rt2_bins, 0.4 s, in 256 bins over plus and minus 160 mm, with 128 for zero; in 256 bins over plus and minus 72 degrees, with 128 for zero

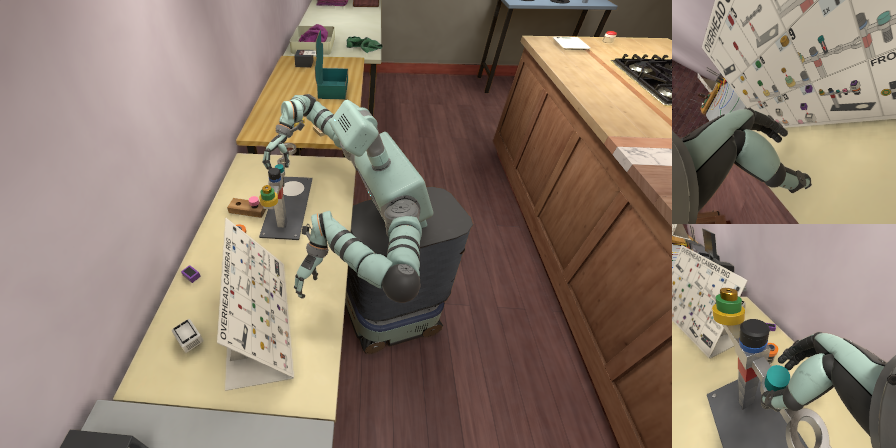R 470 -147 996, -6 47 -88, 99 13 1, 44, tips 12 11 104, 18 68 106, 3 68 105. L 476 297 860, -5 5 -100, -77 -63 1, 59, tips 13 -3 105, 18 -75 105, 3 -75 106. Base. Camera 571 947 1762, -20 -68 -70, -96 29 -1

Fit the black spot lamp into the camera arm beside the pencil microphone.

0 154 117 156 129 129 132 67 128 122 128 128 135 128 128 135 128 128 128 128 128 128 128 67 128 128 128 128 128 128 128 128 128 128 128 128
